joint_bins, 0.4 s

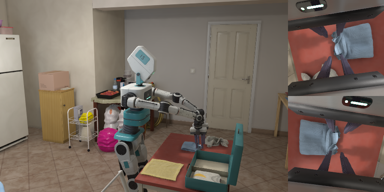R joints 86 4 -114 44 104 -63 -50, 621 -62 50, 11 7 -99, 99 -1 11, 36. L joints 82 1 -105 40 95 -67 -51, 621 41 50, 11 -7 -99, -99 1 -11, 36. Torso joints 387. Base. Camera 860 -2086 895, -33 92 -21, 94 34 0

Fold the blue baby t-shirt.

149 160 129 180 124 121 145 71 140 136 130 145 127 116 163 116 128 128 128 128
